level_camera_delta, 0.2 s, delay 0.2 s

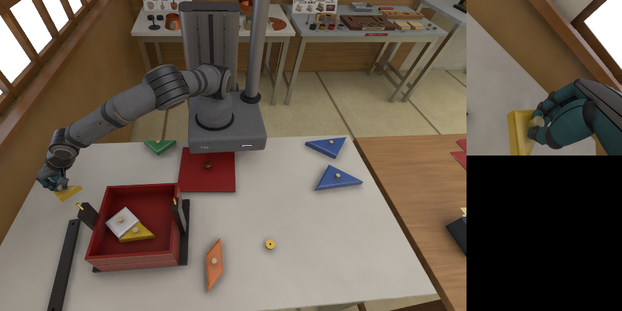R -524 651 394, 0 100 0, -100 0 -4, 7, tips 13 28 105, 20 49 105, 5 46 105. Base. Camera 754, 3 77 64, 100 -4 0

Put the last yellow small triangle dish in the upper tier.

R533393457500441500493t500508497i499495498m500498499 B500500500
